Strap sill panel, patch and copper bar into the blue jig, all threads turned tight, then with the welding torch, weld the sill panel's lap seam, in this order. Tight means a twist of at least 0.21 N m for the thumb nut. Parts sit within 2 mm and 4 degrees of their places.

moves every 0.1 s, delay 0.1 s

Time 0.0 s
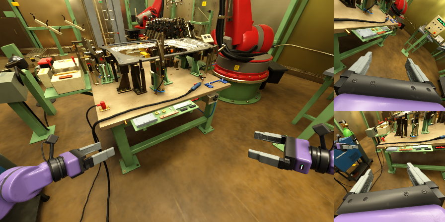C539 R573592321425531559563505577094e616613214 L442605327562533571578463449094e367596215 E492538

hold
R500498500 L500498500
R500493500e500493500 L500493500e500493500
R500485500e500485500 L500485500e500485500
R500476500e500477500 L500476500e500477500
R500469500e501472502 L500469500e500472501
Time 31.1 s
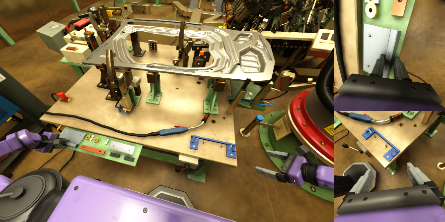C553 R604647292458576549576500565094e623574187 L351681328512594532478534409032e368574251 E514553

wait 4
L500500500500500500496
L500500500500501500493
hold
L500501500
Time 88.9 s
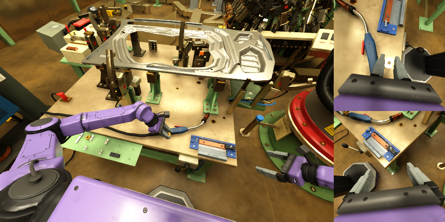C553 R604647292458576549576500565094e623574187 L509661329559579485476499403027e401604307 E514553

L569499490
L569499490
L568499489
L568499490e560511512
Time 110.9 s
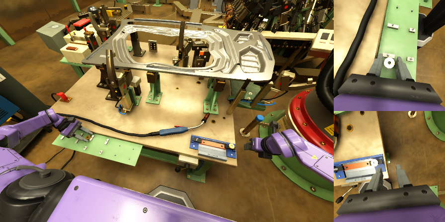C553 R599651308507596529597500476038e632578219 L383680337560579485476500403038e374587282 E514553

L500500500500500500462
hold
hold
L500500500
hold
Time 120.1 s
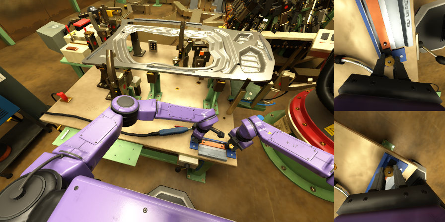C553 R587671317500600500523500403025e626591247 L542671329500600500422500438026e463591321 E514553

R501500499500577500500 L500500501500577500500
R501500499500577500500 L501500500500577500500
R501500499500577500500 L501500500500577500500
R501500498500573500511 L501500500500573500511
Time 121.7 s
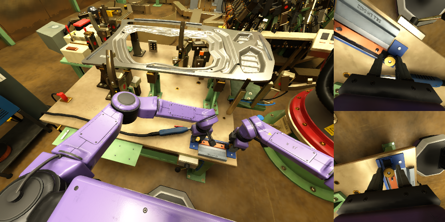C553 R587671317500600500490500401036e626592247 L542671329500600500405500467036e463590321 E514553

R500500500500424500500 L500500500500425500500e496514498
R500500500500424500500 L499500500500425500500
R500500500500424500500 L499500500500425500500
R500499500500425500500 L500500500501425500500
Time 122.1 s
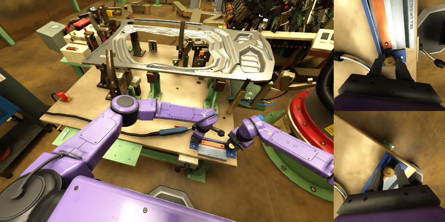C553 R587671317500600500566500425036e626589248 L542671329500600500459500409036e461594320 E514553

R500499500500425500500 L500500500501425500500e496516496
R500499500500425500500 L500500500501425500500
R500500500501424500500e500494502 L500500500500425500500
R500500500500424500500 L500500500500425500500
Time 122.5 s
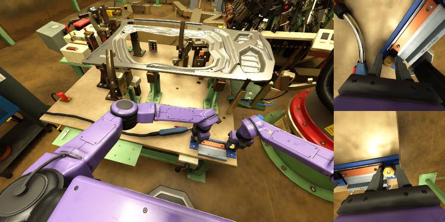C553 R587670317500600500600500497036e626586249 L542671329500600500538500408036e460599319 E514553

R500500500500424500500 L500500500500425500500
R500500500500424500500 L500500500500425500500
R500500500500425500500 L500500500500425500500e498519492
R500500500500425500500 L499500500500425500500
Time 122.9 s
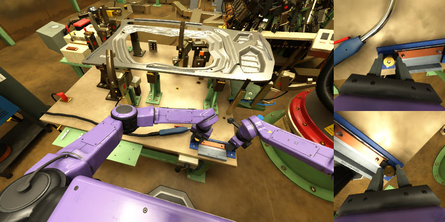C553 R587671317500600500577500564036e626584250 L542671329500600500589500455036e460602318 E514553

R500500500500425500500e500494502 L499500500500425500500
R500499500500424500500 L499500500501425500500
R500499500500424500500 L500500500500425500500
R500500499500424500500 L500500500500425500500
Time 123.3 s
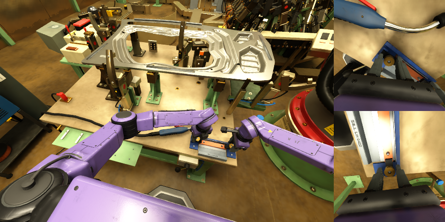C553 R587671317500600500495500600036e626581251 L542670329500600500590500544036e459609314 E514553

R499500500500424500500 L500500500500425500500
R499500500500424500500e499494503 L500501500500425501500
R499499500500424500500 L500500500500425500500
R500500500500428500500 L500500500500429500500
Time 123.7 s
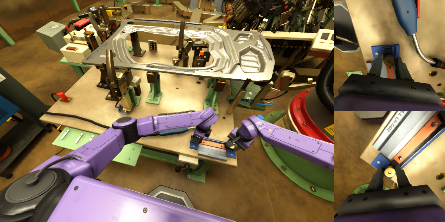C553 R587671317500600500423500564036e626578252 L542671329500600500530500596036e460615311 E514553

R501500500500447500500 L500500499500448500500e503514489
hold
hold
hold
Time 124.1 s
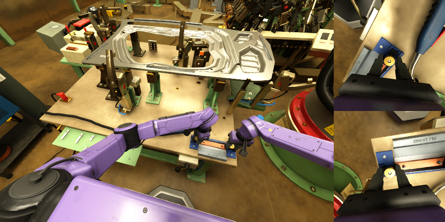C553 R587671317499600500401499516036e626577253 L542671329500600500478500597036e461618308 E514553

hold
hold
R499499500500500499464 L500500500500500500464
hold
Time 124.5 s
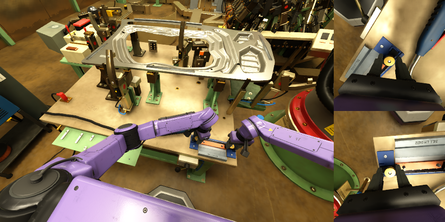C553 R587671317499600500401499513032e625577253 L542671329500600500474500597036e461618308 E514553

hold
R501500500500500500500
R501500500500504500500 L500500500500504500500
R501500500500523500500 L500500500500523500500
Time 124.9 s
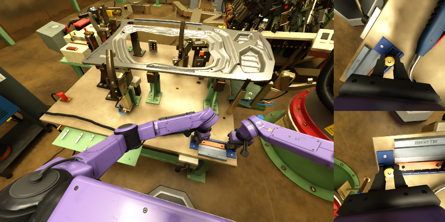C553 R587671317500600500401500513025e626577253 L542671329500600500475500597027e461618308 E514553

R501500500500546500500 L500500500500545500500
R501500500500564500500 L500500500500563500500
R501500500500572500500 L500500500500572500500
R501500499500576500500e501510496 L500500501500575500500
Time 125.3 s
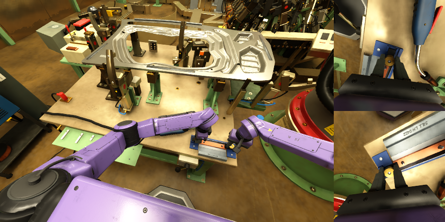C553 R587671317500600500417500556025e626578253 L542671329500600500521500598027e460616310 E514553

R501500499500577500500 L500500501501576500500
R501500499500578500500 L500500501501576500500
R501500499500578500500 L500500501501577500500
R501500499500578500500 L500500501501577500500e500484509
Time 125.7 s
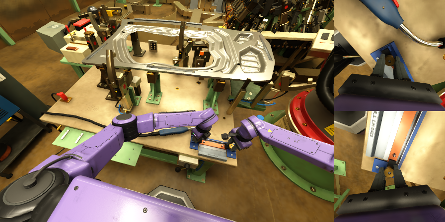C553 R587671317500600500495500600025e626581252 L542671328500600500591500542027e460608315 E514553

R501500499500578500500 L500500501501577500500
R501500499500578500500e501512494 L500500501501577500500
R501500498500578500500 L501500501501577500500
R501500498500577501500 L501500501500576500500
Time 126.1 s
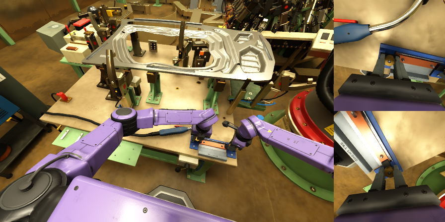C553 R587671317500600500571500570025e626584250 L542671328500600500592500460027e460603317 E514553

R501500498500577501500 L501500501500576500500
R501500498500578500500 L501500501500577500500
R501500498499578500500 L501500501500577500500e502486504
R501500498499578501500 L501500500500577499500
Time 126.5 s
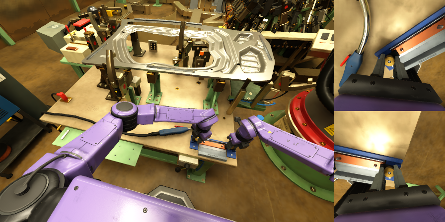C553 R587671317500600501600500495025e626587249 L542671328499600500532500405026e461597319 E514553

R501500498499578501500 L501500500500577499500
R500500498499578501500e500511494 L500500500500577500500
R500500498500578500500 L500500500501577500500
R500500498500578500500 L500500501501577500500
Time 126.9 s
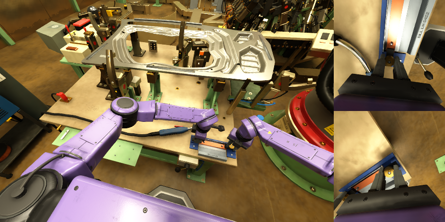C553 R587671317500600500563500423025e626590248 L542671328500600500452500412025e462593320 E514553

R500500498500574500511 L500500501500573500511
R500500498500554500500 L500500501500554500500
R500500498500532500500
hold
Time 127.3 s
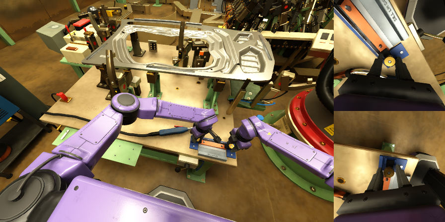C553 R587671317500600500507500400036e626592247 L542671329500600500410500456036e463590321 E514553

R499499500500501501500 L500499499500500500500
R499499500500478500500 L500499500500478500500
R500499500500455500500 L500499500500455500500e497510499
R500500500500437500500 L500500500500437500500
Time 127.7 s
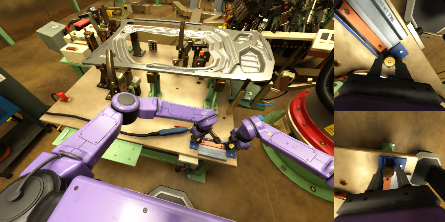C553 R587671317500600500511500401036e626592247 L542671329500600500412500452036e463589321 E514553

R500500500500428500500e500495503 L500500500500428500500
R500500500500425500500 L500500500501425500500
R500500500500423500500 L500501500501424500500
R500500500500423500500 L500500500501423500500
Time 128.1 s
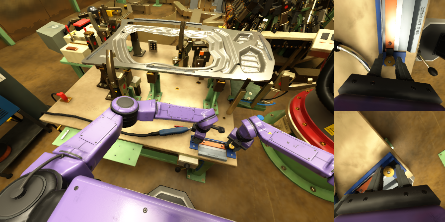C553 R587671317500600500577500436036e626589248 L542671329500600500470500405036e462593320 E514553

R500500500500423500500 L500500500500423500500e496519495
R500500500500423500500 L499500500500423500500
R500500500500423500500 L499500500500423500500
R500499500500423500500 L499500500500423500500
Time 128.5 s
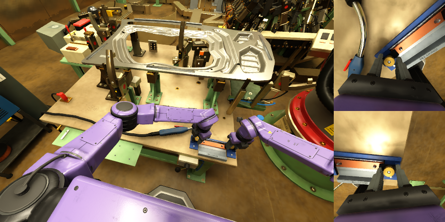C553 R587671317500600500597500524036e626585249 L542671329500600500559500419036e460600319 E514553

R500499500500424500500e500492503 L500500500500423500500
R500499500500424500500 L500500500501423500500
R500500500500424500500 L500500500501423500500
R500500500500423500500 L500500500500424500500
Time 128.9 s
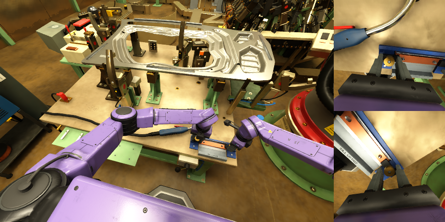C553 R587671317500600500547500588036e626583251 L542671329500600500600500490036e460605317 E514553

R500500500500423500500e499492504 L500500500500424500500
R500500500500423500500 L500501500500424500500
R500500500500423500500 L500501499500423500500e501520488
R500500500500423500500 L500500500500423500500
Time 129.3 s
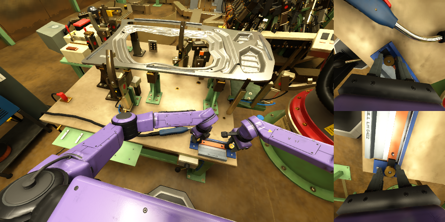C553 R587671317500600500476500597036e626581252 L542671329500600500581500558036e460609315 E514553

R500500500500423500500 L500500500500423500500
R499499500500424500500e499493503 L500500500500423500500
R500499500500427500500 L500500500500427500500
R500500500500447500500 L500500500500447500500
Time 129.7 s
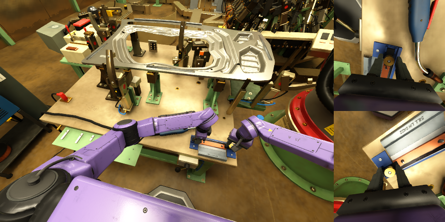C553 R587671317500600500412500548036e626578253 L542671329500600500511500599036e460615311 E514553

R500500500500469500500 L499500500500469500500
R500500500
hold
L500500500
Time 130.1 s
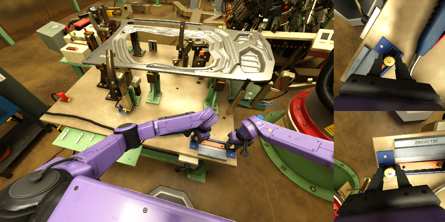C553 R587671317500600500401500513036e625577253 L542671329500600500474500597036e460618308 E514553

hold
R500500500500500500464 L500500500500500500464
hold
hold
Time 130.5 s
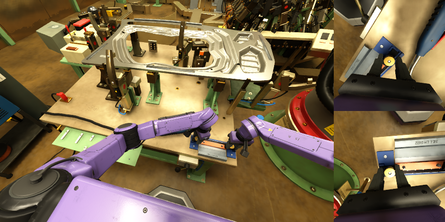C553 R586671317500600500401500513027e625577254 L542671329500600500474500597027e460618308 E514553

hold
R501500500500504500500 L500500500500504500500
R501500500500523500500 L500500500500523500500
R501500500500546500500 L500500500500546500500
R501500500500564500500 L500500500500564500500
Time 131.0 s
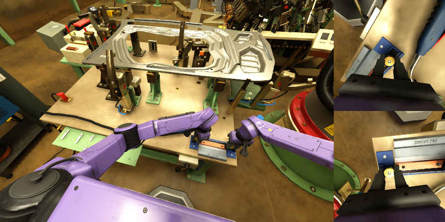C553 R587671317499600500402499518027e626577254 L542671329500600500480500598027e460617309 E514553

R501500500500572500500e502511494 L500500500500572501500
R501500500500576500500 L500500501501575501500
R501500500499577500500 L500500501501576500500e499484510
R502500500499578500500 L500500501501577500500
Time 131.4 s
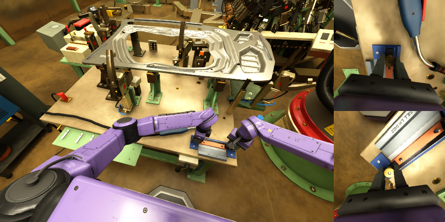C553 R586671317500600500446500584027e626580252 L542671328500600500558500581027e460611313 E514553

R502500499499578500500 L500500501501577500500
R502500499500578500500 L500500501501577500500
R502500499500578500500 L500500501501577500500
R502500498499577500500e501510495 L500500501500577500500
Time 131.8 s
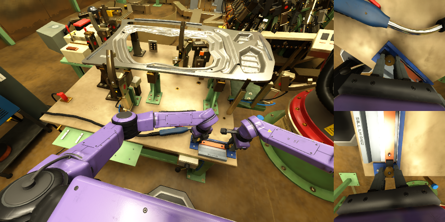C553 R587671317499600500516500599027e626582251 L542671328500600500598500522027e460607315 E514553

R502500498499577500500 L500500501500577500500
R502500498499578500500 L501500501500577500500
R501500498499578500500 L501500501501577500500
R501500498499578500500 L501500501501577500500e502486504
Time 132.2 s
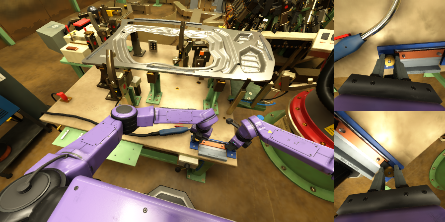C553 R587671317500600501589500545027e627585250 L542671328500600500575500434027e461599319 E514553

R501500497499578500500e500510495 L500500500500577500500
R501500497499578500500 L500500500500577500500
R501500497499578500500 L500500500500577500500
R500500497499577500500 L500500500500577500500
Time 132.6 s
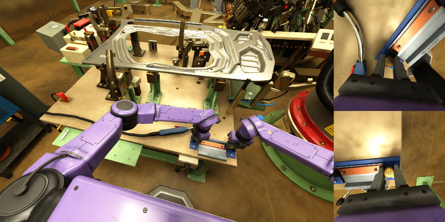C553 R587671317500600501593500464027e626588248 L542671328500600500502500400025e461595320 E514553

R500500497499577501500 L500500500500576500500
R500500497499577501500e499511496 L500500501500576500500
R500500498499574501510 L500500501500573500511
R500500498500555500509 L500500501500554500500
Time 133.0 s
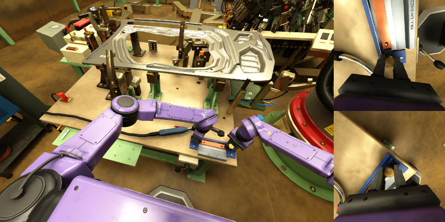C553 R587671317500600500537500407027e626591247 L542671328500600500427500431025e462591321 E514553

R500500498500532500500
L500499499500513500500
R499500500500501500500 L500499500500501500500
R499500500500478500500 L500500500500478500500
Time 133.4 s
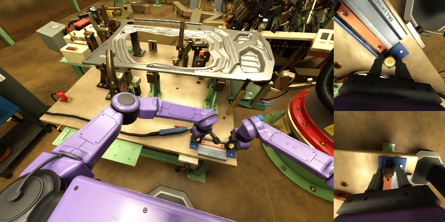C553 R587671317500600500501500400036e626592247 L542671329500600500408500461036e463589321 E514553

R499500500500455500500 L500500500500455500500
R500499500500437500500 L500500500500437500500e496513498
R500499500500428500500 L499500500500428500500
R500500500500425500500e500493504 L499500500500425500500
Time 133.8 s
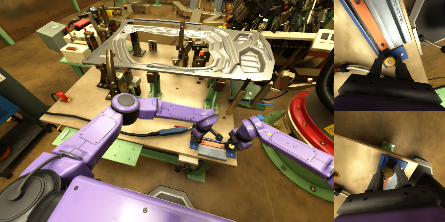C553 R587671317500600500545500411036e626590248 L542671329500600500434500425036e462592320 E514553

R500500500500423500500 L499500500500423500500
R500500500500423500500 L500500500501423500500
R500500500500423500500 L500500500501423500500
R500500500500423500500 L500500500500423500500
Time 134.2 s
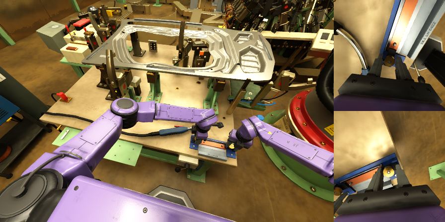C553 R587671317500600500596500473036e626587249 L542671329500600500511500401036e461596320 E514553

R500499500500424500500e500493503 L500500500500423500500e497518494
R500499500500424500500 L500500500500423500500
R500500500500424500500 L500500500500424500500
R500500500500423500500 L500500500500424500500
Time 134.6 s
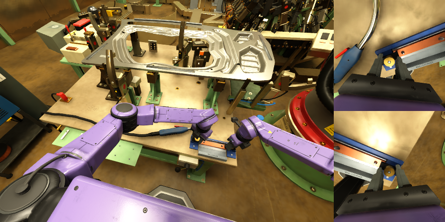C553 R587671317500600500585500553036e626584250 L542671329500600500581500442036e460602318 E514553

R500500500500423500500 L500500499500424500500
R500499500500423500500e500494502 L499500499500423500500
R500499500500423500500 L499500500500423500500
R500500500500423500500 L500500500500423500500
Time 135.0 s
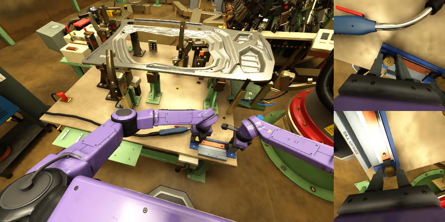C553 R587671317500600500518500598036e626582251 L542671329500600500598500521036e459607316 E514553

R500500500500423500500 L500500500500423501500e502520488
R500500500500423500500 L500500500500423501500
R500500500500423500500 L500501500500423501500
R500500499500424500500 L500501500501424500500
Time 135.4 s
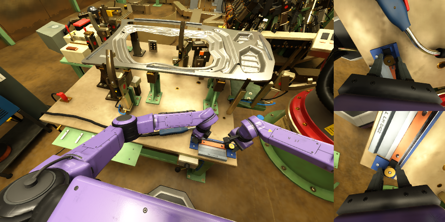C553 R587671317500600500439500579036e626579253 L542671329500600500550500587036e460613312 E514553

R500500500500427500500 L500500500501427500500
R500500500500447500500 L500500500500447500500
R500499500500469500500 L499500500500469500500
hold
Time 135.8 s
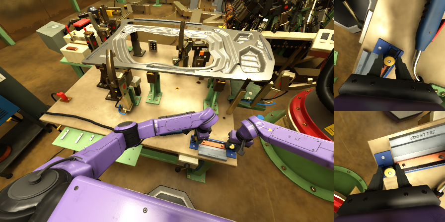C553 R587671317500600500402500520036e625576254 L542671329500600500481500598036e461617309 E514553

hold
L500500500
hold
R500500500500500500464 L500500500500500500464
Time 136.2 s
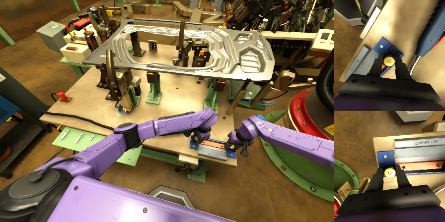C553 R587671317500600500401500513036e625576254 L542671329500600500474500597036e460617309 E514553

hold
hold
hold
R501500500500504500500 L500500500500504500500
R501500500500523500500e501505497 L500500500500523500500
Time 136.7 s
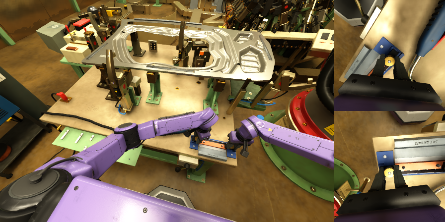C553 R587671317500600500401500513025e625576254 L542671329500600500474500597027e461617309 E514553

R501500500500546500500 L500500500500546500500
R501500500500564500500 L500500500500563500500
R501500500500572500500 L500500500500572500500
R501500500500576500500e502511494 L500500500500575500500
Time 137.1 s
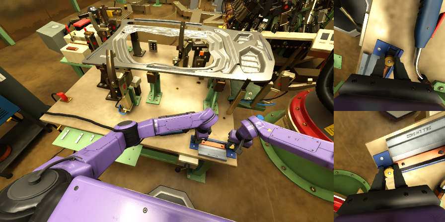C553 R586671317500600500417500556025e626578253 L542671329500600500521500598027e460614312 E514553

R501500500500577500500 L500500501500577500500
R502500500500578500500 L500500501500577500500
R502500499499578500500 L500500501501577500500e500484509
R502500499499578500500 L500500501501577500500
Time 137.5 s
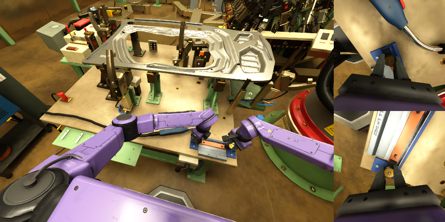C553 R586671317500600500485500599025e626581252 L542671328500600499586500551027e460608315 E514553

R502500499499577500500 L500500501501577500500
R502500498500577500500 L500500501501577500500
R502500498500578500500e501511494 L500500501501577500500
R502500498500578500500 L501500501501577500500
